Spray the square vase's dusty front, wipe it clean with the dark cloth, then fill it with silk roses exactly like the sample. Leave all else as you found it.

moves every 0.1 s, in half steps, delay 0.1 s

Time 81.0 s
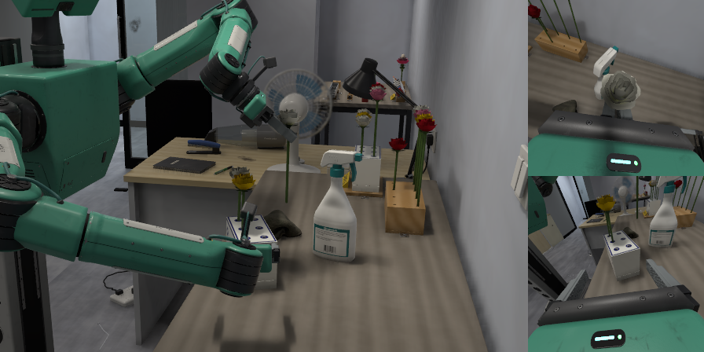C518 R490624539499524597600497502110e401584472 L513583590576565500500500400005e477522679

L438510422500500500500
L436510421
L438510422
L441512427498500499500
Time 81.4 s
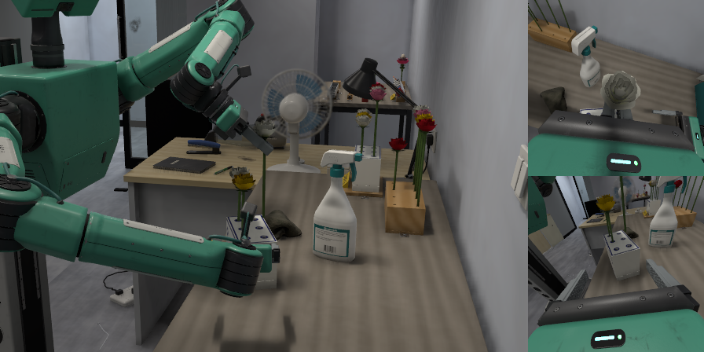C518 R490624539499524597600497502110e401584472 L499586571576566500500500400005e474523659

L462516455
L484516484500500500500e493508471
L499508502
L499500504
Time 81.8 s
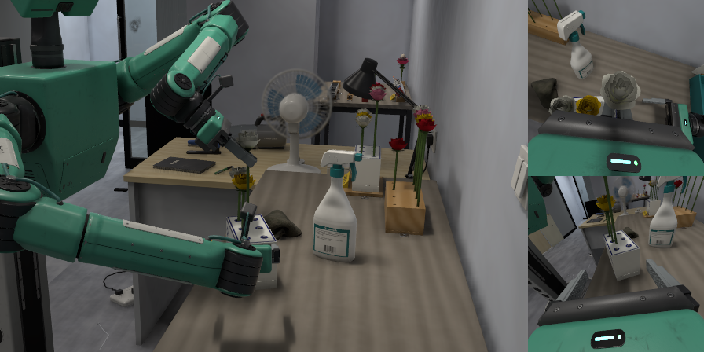C518 R490624539499524597600497502110e401584472 L494590565576565501501500400005e472525651

hold
hold
hold
hold
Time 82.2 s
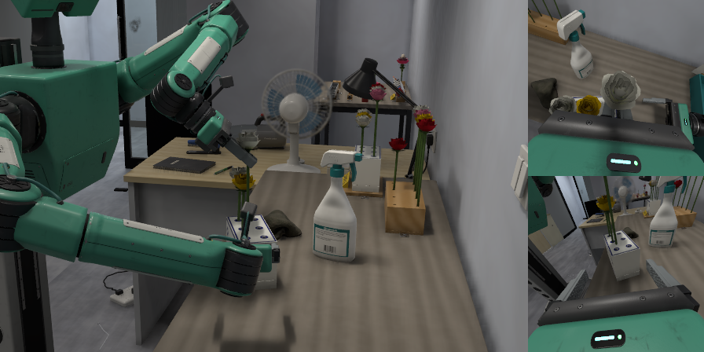C518 R490624539499524597600497502110e401584472 L494589565576565501501500400005e472525651

L497510503
L495520503
L496522502
L496522502
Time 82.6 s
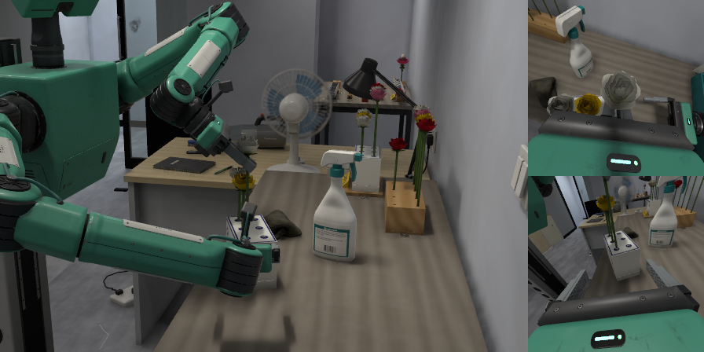C518 R490624539499524597600497502110e401584472 L493593565576565501501500400005e473526650

L497534503
L499544504
L500550503
L497552503
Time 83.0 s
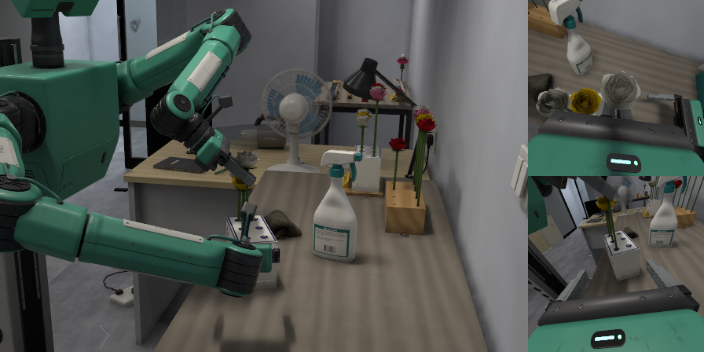C518 R490624539499524597600497502110e401584472 L493603565576565501501500400005e475531648

L497552503
L497550503
L499538502e503520484
L497528503
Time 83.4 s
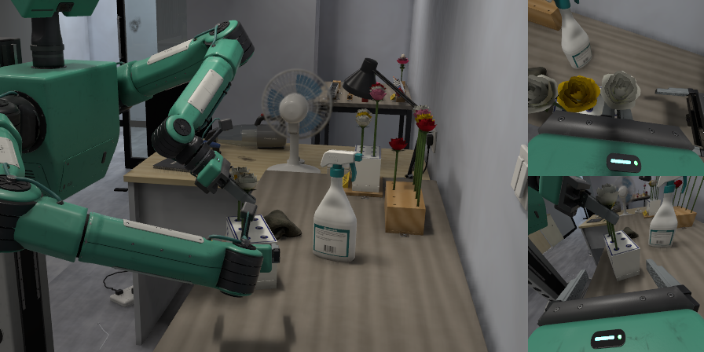C518 R490624539499524597600497502110e401584472 L493614565576565501501500400005e476537645

L497512503
hold
hold
L499498502500498500521
hold
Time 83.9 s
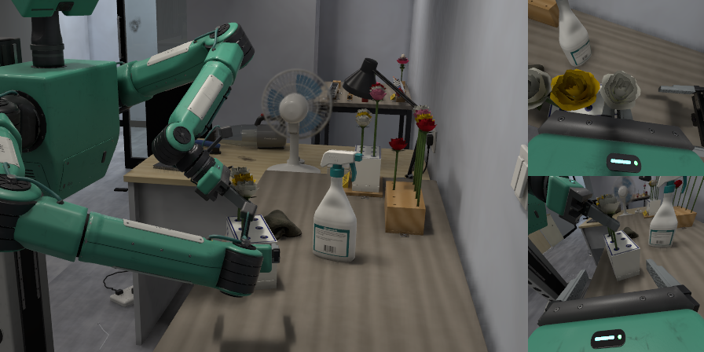C518 R490624539499524597600497502110e401584472 L493616565576565501501500400005e476538644

hold
hold
L496494505
L490490502
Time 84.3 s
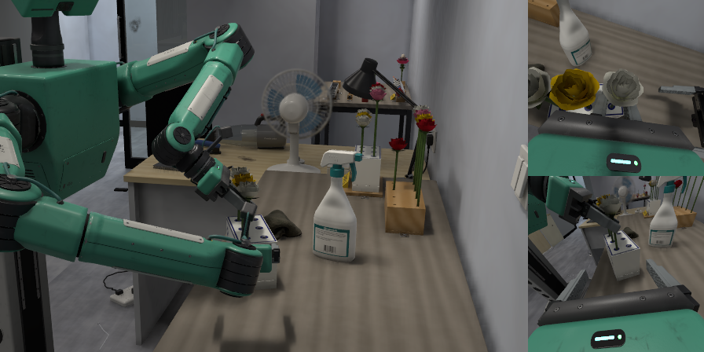C518 R490624539499524597600497502110e401584472 L493616565576565501502500400026e476538644

L473476501
L449458502
L439442504
L443432509500502500500
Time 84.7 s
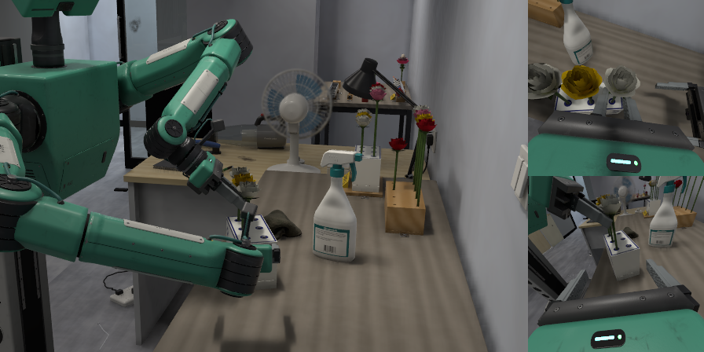C518 R490624539499524597600497502110e401584472 L486609565576565501501500400026e473532643

L461426519500504500500
L485422534500504500500
L516434547500504500500e503462565
L548458558500506500500e514478580
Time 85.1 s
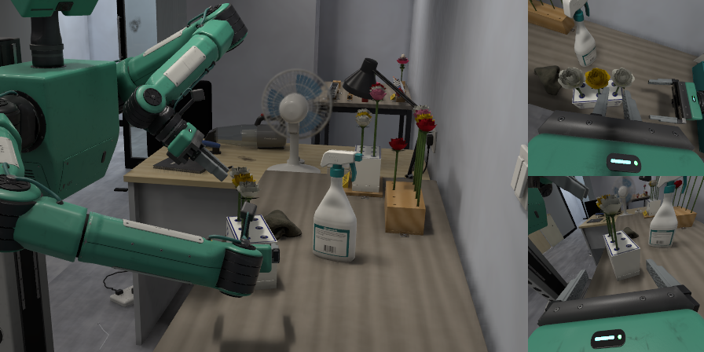C518 R490624539499524597600497502110e401584472 L480591571576565498498500400026e472523653

L570476563502506501500e524494590
L580484564502506501500e524502593
L581488565499506502500e520508595
L581488565499506502500e517512592
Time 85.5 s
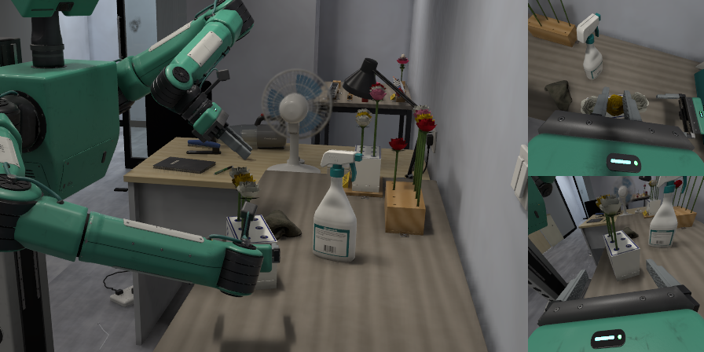C518 R490624539499524597600497502110e401584472 L498587585575566495493500400026e477522674

L581488565500506500500e512514588
L581488565500506500500e508516585
L581488565500506500500e505520582
L583486566500506500500e502520579
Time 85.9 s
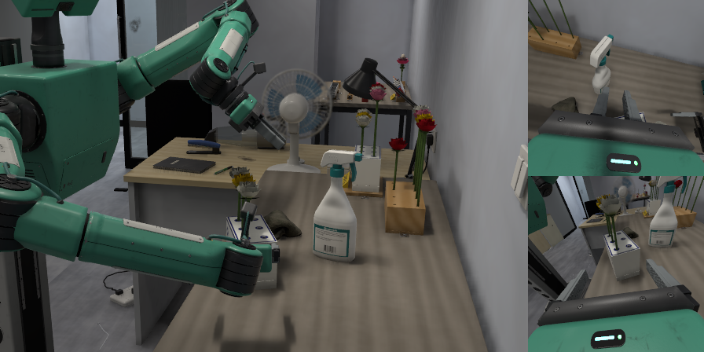C518 R490624539499524597600497502110e401584472 L516585599574566491488500401026e478525694

L580488567500506500500e498522574
L581488565500506500500e496524567
L581488565500506500500e496524561
L581488565498506499500e495524556
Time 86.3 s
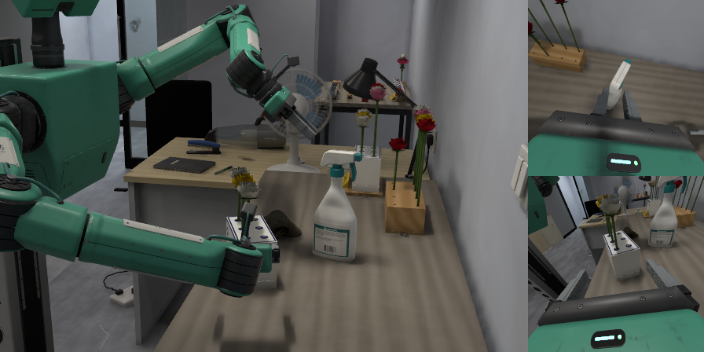C518 R490624539499524597600497502110e401584472 L533583611573567489484501401026e477530710

L581488565498506499500e495524550
L580488564500506500500e497524541
L581488565500506500500e497524534
L581492562500506500500e498524527
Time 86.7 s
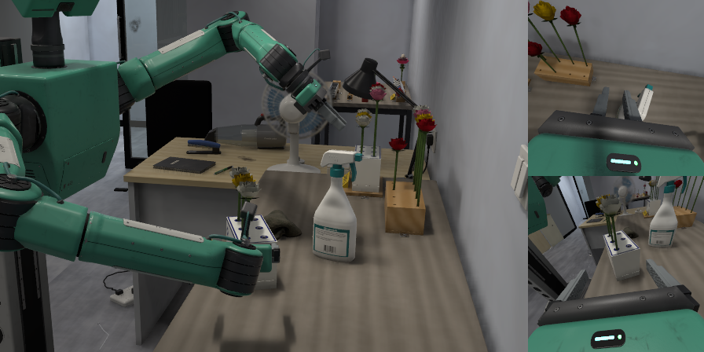C518 R490624539499524597600497502110e401584472 L551581625573567485479501402026e475535721

L583498559500506500500e503526518
L585504558500506500500e508528509
L586508556500506500500e512530502
L586514553498506499500e515532494
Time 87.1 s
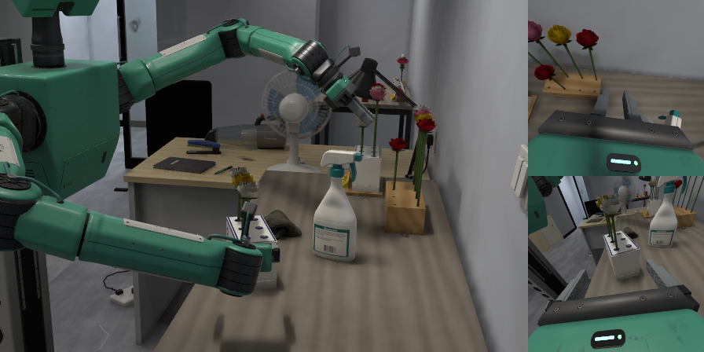C518 R490624539499524597600497502110e401584472 L571581638571568482475501403026e476540724

L586516550498504499500
L587520549500506500500
L580524535
L566532518
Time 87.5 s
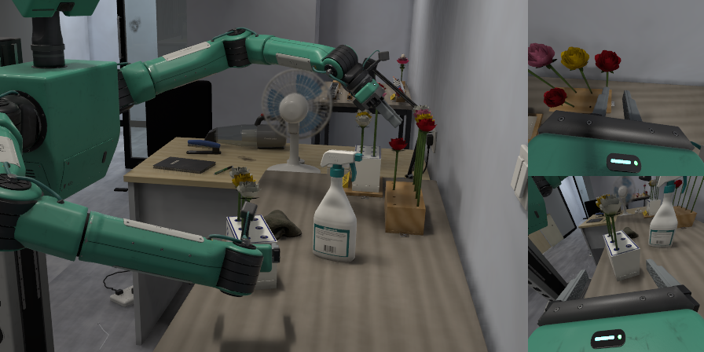C518 R490624539499524597600497502110e401584472 L591586649570568478470500404026e481548720

L554538501
L549542488500502497500
L538538485
L527526489
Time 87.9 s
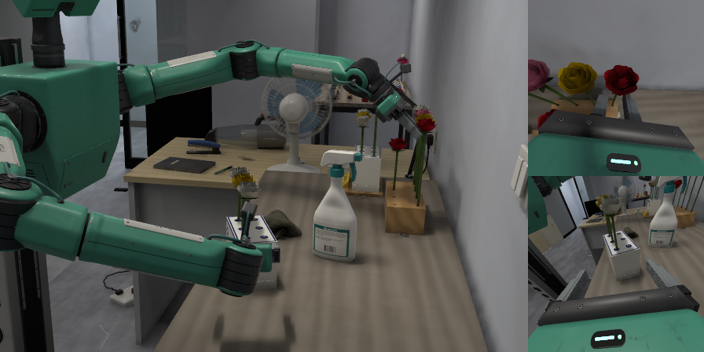C518 R490624539499524597600497502110e401584472 L603595649570568478469500405026e486556710

L515514494
hold
hold
hold
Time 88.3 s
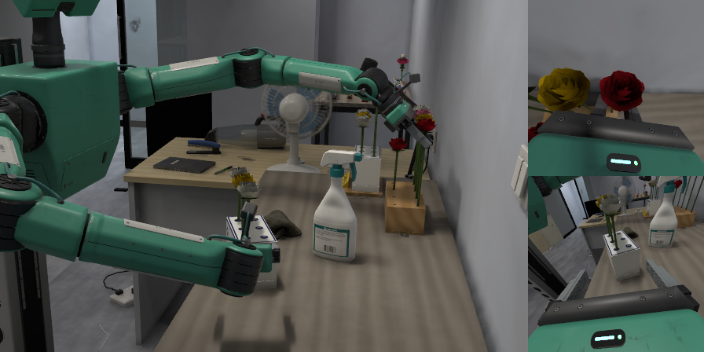C518 R490624539499524597600497502110e401584472 L607598648570568478469500405026e487557708

L496498502500500500474
hold
hold
hold
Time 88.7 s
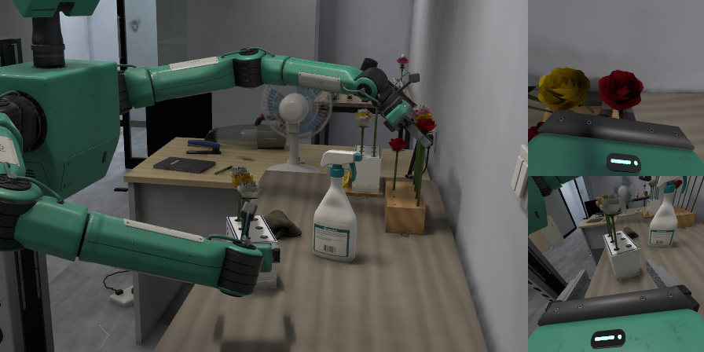C518 R490624539499524597600497502110e401584472 L606598647570568477469500405005e487557708

hold
hold
L499498504
hold
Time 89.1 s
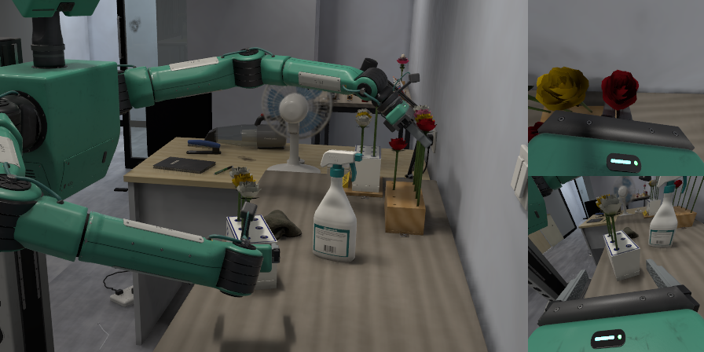C518 R490624539499524597600497502110e401584472 L606598647570568476469499405004e487558708

hold
L498482506504498498508
L498464506
L498436506
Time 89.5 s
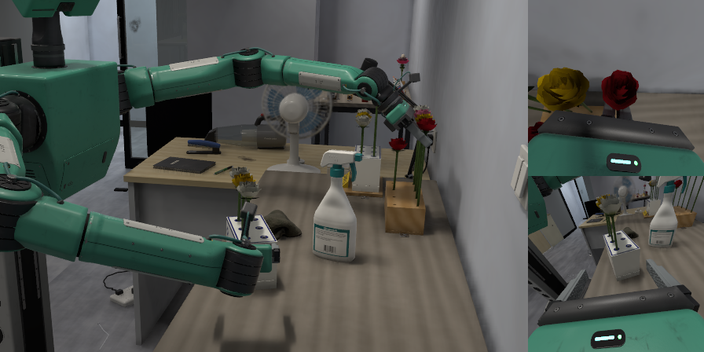C518 R490624539499524597600497502110e401584472 L607596647570568477470499405004e487556707

L498414506503500500500
L489410501
L474420491503498500500e488456493
L446440481501496498500
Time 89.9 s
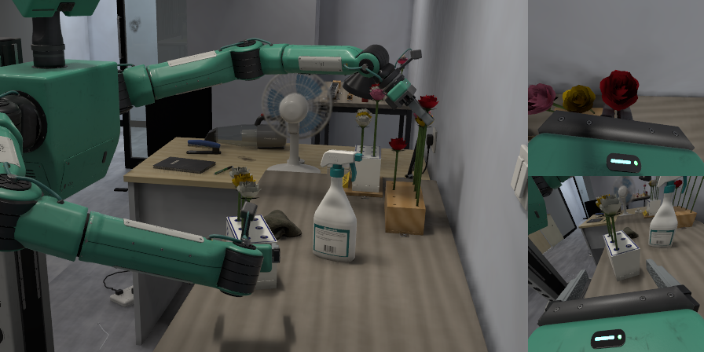C518 R490624539499524597600497502110e401584472 L605579648570568478470500405005e485548707

L421456470500494500500
L412464468500494500500
L412468465500492500500
L409474466499492502500
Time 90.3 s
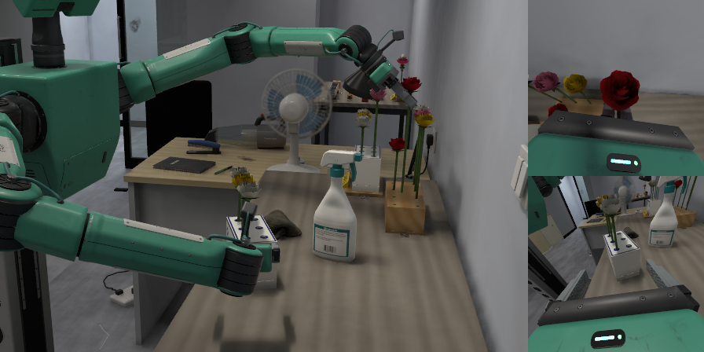C518 R490624539499524597600497502110e401584472 L589569641572567482475501403005e479537715

L409476466499494502500
L406480469499494502500
L403486469500492500500e481466505
L403490469500492500500e483466499
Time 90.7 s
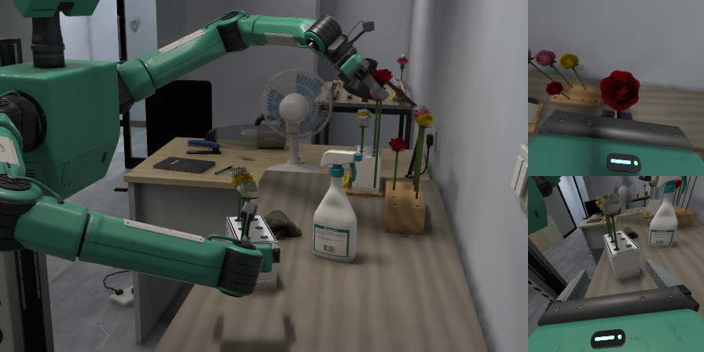C518 R490624539499524597600497502110e401584472 L569564634573567485480500402005e474529719

L402492468502492501500e485472496
L405496467500492503500e489474491
L407496464499494502500e492474485
L408498460500494500500e494474476
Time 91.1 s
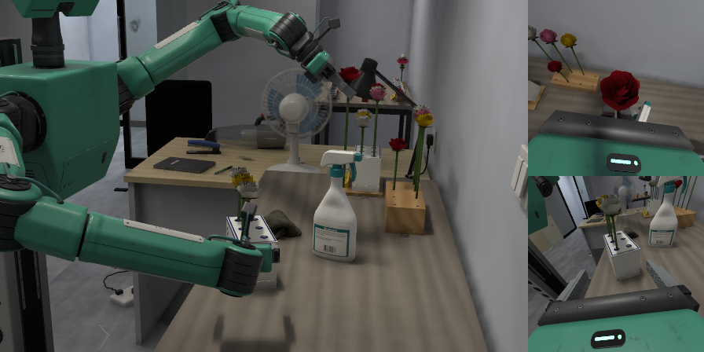C518 R490624539499524597600497502110e401584472 L547563626574567490486500401005e470523718

L411500457500492500500e497474466
L412502453500492500500e499474455
L414504450502492501500e500474450
L416506448502494501500e500474440
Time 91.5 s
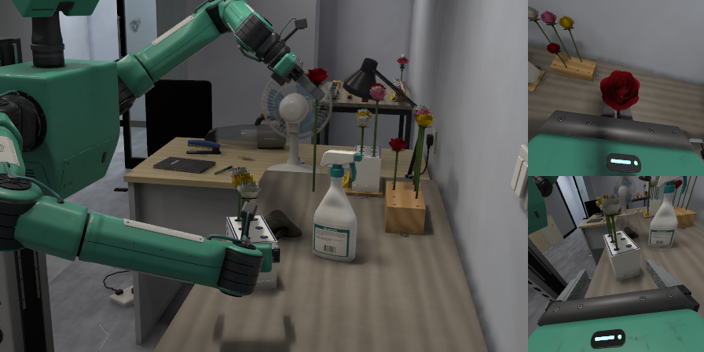C518 R490624539499524597600497502110e401584472 L528564616575566494492500400005e469516709

L417506446500494500500e497472435
L418506445500492500500
L417506444500492500500
L418506445500492500500
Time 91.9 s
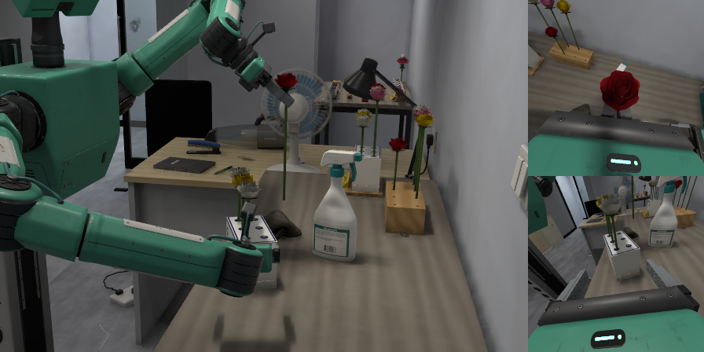C518 R490624539499524597600497502110e401584472 L510565603575566499497501400005e468510694

L424508450500494500500
L452512470
L482514490e499500479
L497510503
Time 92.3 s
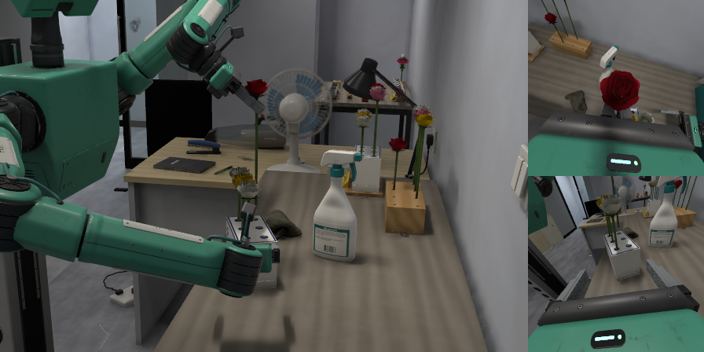C518 R490624539499524597600497502110e401584472 L497568594575566501501501400005e467508683

L499502504497498500500
hold
L499498502500500500500
hold
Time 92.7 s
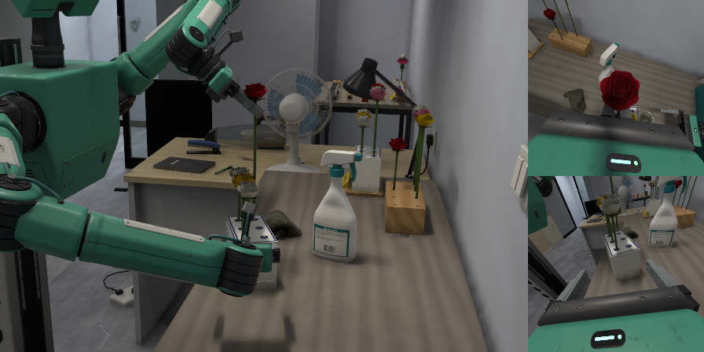C518 R490624539499524597600497502110e401584472 L497569594575566501501500400005e467508683

hold
L500506503
L502516504
L500520503
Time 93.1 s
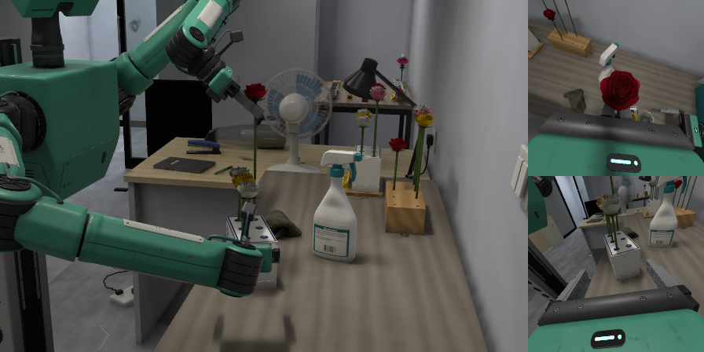C518 R490624539499524597600497502110e401584472 L497570594575566501501500400005e467509682

L500522503
L499534502
L497546503
L497550503
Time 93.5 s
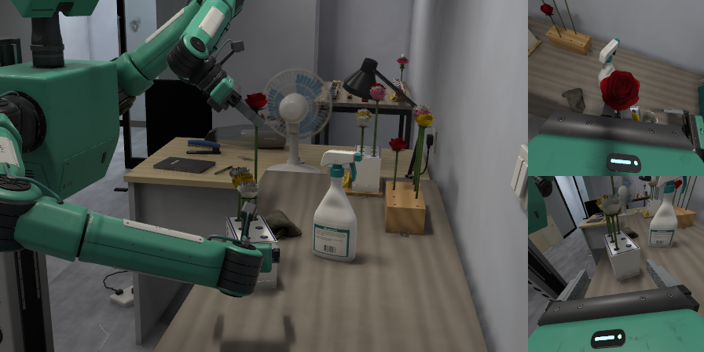C518 R490624539499524597600497502110e401584472 L497577594575566501501500400005e470512681

L497552503e515520482
L500552503e514520480
L497550503
L497540503
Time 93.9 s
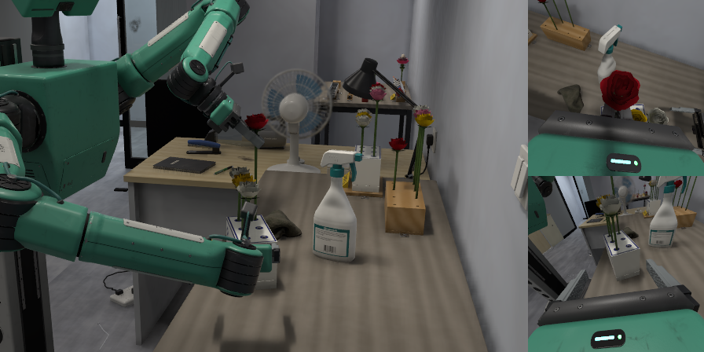C518 R490624539499524597600497502110e401584472 L498589594575566501501500400005e473516677

L497528503
L497514503
hold
hold
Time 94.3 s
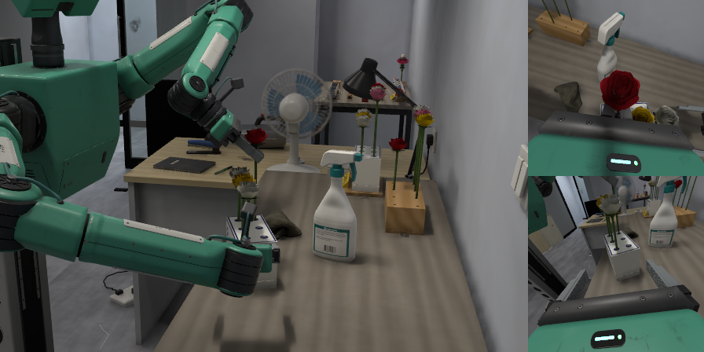C518 R490624539499524597600497502110e401584472 L497595594575566501501500400005e474518676

L500498503500500500521
L500498503
hold
hold
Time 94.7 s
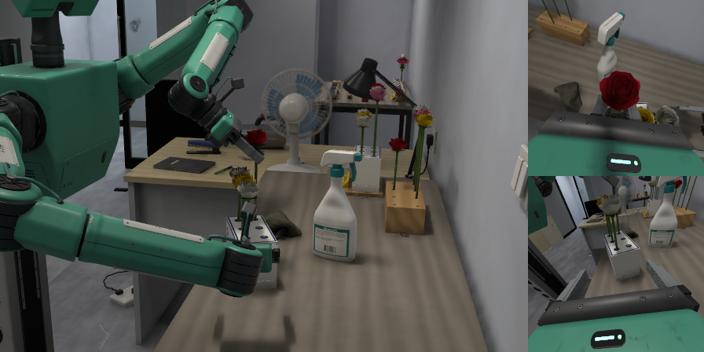C518 R490624539499524597600497502110e401584472 L498595594575566501501500400026e474518676

L497496503
L492492504
L483486502
L463468501
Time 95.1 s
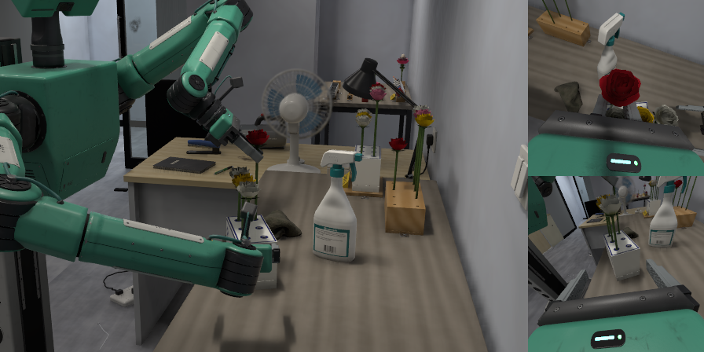C518 R490624539499524597600497502110e401584472 L496593594575566501501500400026e474517676

L445450504
L439440514e471460507
L446440528
L467448548500502500500
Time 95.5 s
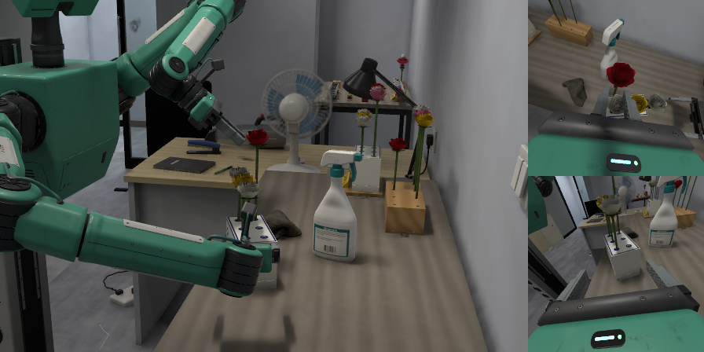C518 R490624539499524597600497502110e401584472 L484581596575566501501500400026e468509679

L495458569
L533474577500502500500
L562490572500504500500e505522598
L576500568e504530595
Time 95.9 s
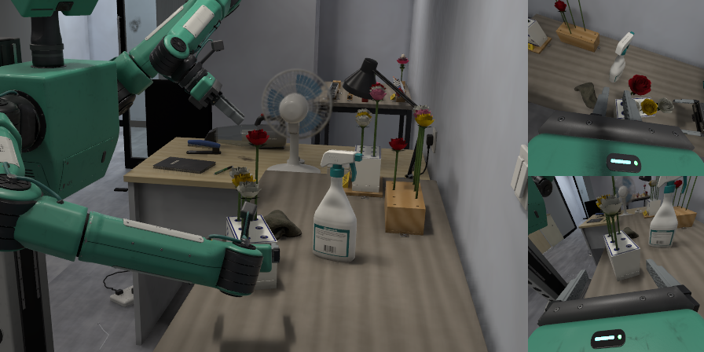C518 R490624539499524597600497502110e401584472 L490576612575566499498500400026e467510699

L579500568500502500500e504536589
L579500568500504500500e502538588
L579500568500504500500e498540584
L577500570500504500500e494542576
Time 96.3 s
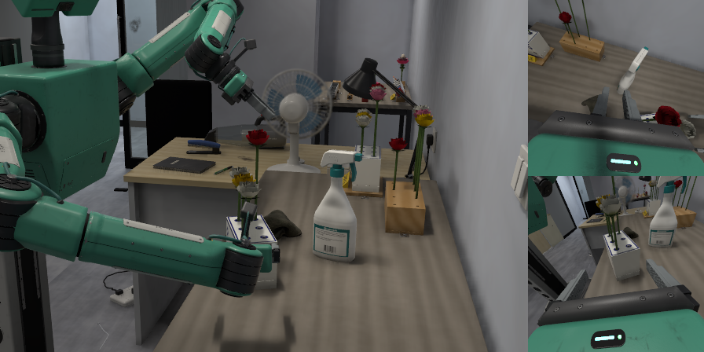C518 R490624539499524597600497502110e401584472 L508576626575567497496500400026e466518719

L579500568e491540570
L579500568500502500500e492540563
L579500568500502500500e490538556
L579500568498504499500e489536551
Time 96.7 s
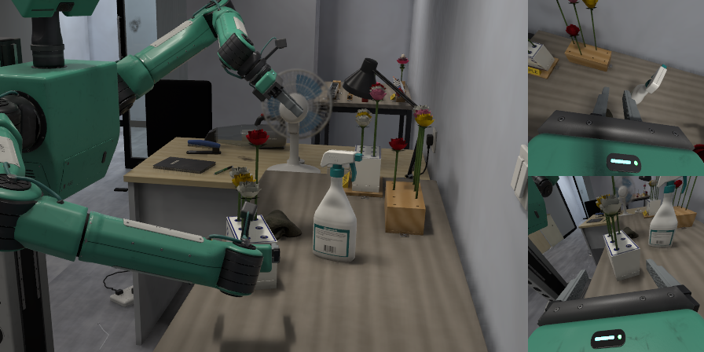C518 R490624539499524597600497502110e401584472 L526576641574567496494501400026e464526733

L577500567e490534544
L579498568500502500500e492532535
L578500565500504500500e494530529
L578500565e496528523
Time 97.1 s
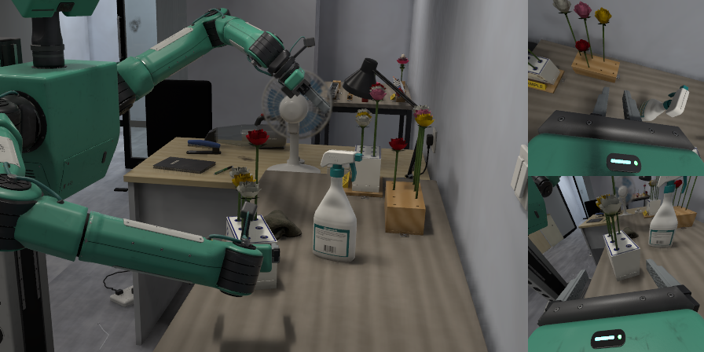C518 R490624539499524597600497502110e401584472 L544577656574567493491500400026e461533743

L577500567500502500500e499524517
L577498567500504500500e503524513
L578498565e505520507
L579500568500502497500e507516501
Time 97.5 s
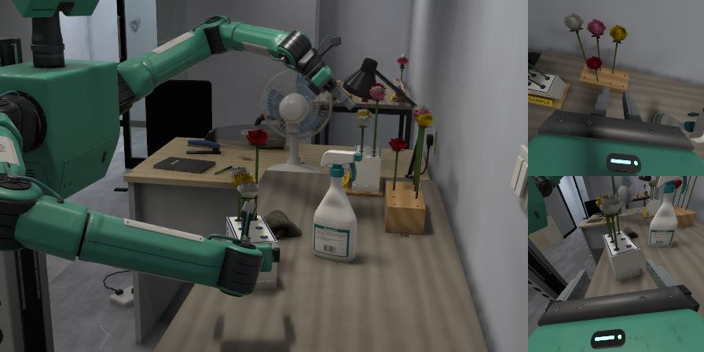C518 R490624540499524597600497502110e401584472 L562577671573568492489500401026e461538746

L578500565500504497500
L577502564500504500500
L578504562500502500500
L578512560501502498500
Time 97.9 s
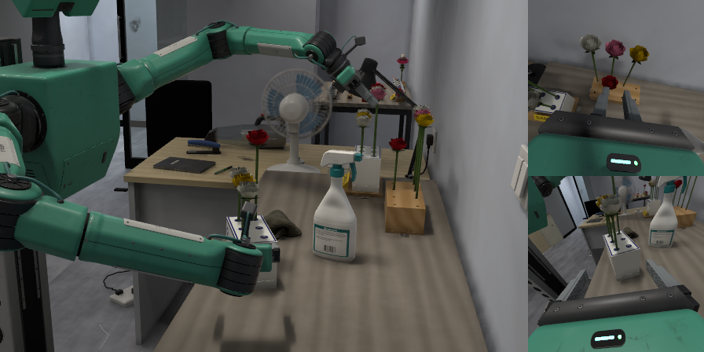C518 R490624540499525597600497502110e401584472 L583578687573568490486500401026e464542745

L579520555501502498500
L580528551498504499500
L578534544
L568540528
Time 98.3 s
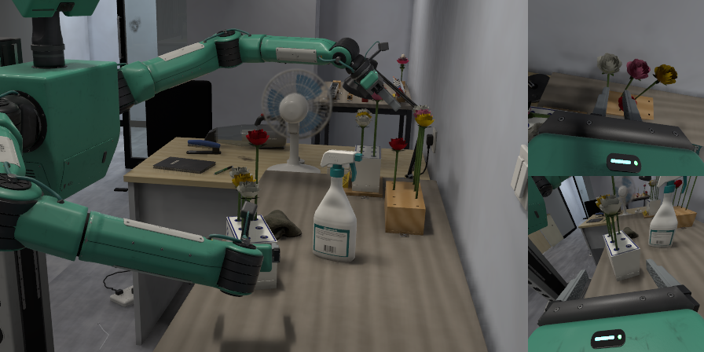C518 R490624540499525597600497502110e401584472 L599585697572568488483500401026e472549738

L558542509501500498500
L549542497
L545542490
L535532490
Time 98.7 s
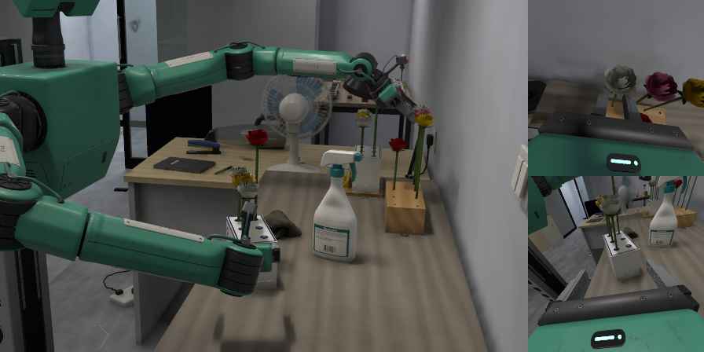C518 R490624540499525597600497502110e401584472 L611595698572568488483500401026e480557726

L524520494
L508508496
L498500499
hold
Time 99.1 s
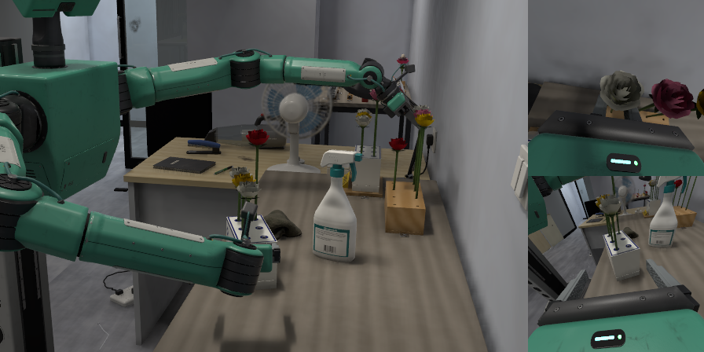C518 R490624540499524597600497502110e401584472 L615598697573568488483500401026e483560721

L494498501500500500474
L496498499
hold
hold
